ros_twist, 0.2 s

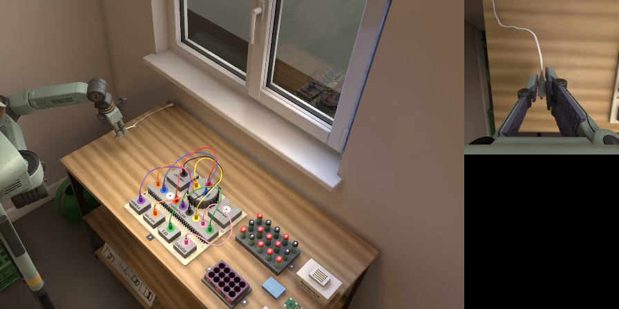R 665 128 922, 25 0 -97, 0 -100 0, 12. Base. Camera 0 -1098 2170, 52 47 -71, 70 -71 4

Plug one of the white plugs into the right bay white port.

twist: {linear: {x: 0.170, y: -0.158, z: 0.107}, angular: {x: 0.05, y: -0.34, z: 0.01}}
gripper: {position: 0.010}
cmd_vel: {linear: {x: 0.000, y: 0.000}, angular: {z: 0.00}}
